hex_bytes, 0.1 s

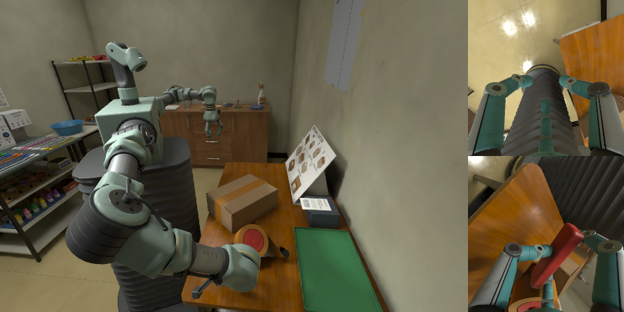R -83 593 446, -35 74 58, -14 -65 75, 64, tips 0 3 134, 40 33 145, -53 36 146. L -146 445 1234, 0 100 -1, 100 0 6, 49, tips 0 33 147, 28 -16 146, -28 -16 147. Base. Camera 662, -1 44 90, 100 3 0

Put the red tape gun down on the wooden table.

8027D48348F978288E93E8008008007E57ED7FC80E7FF8068097FE7FD800800800A5E800800800800800800800800800800800800
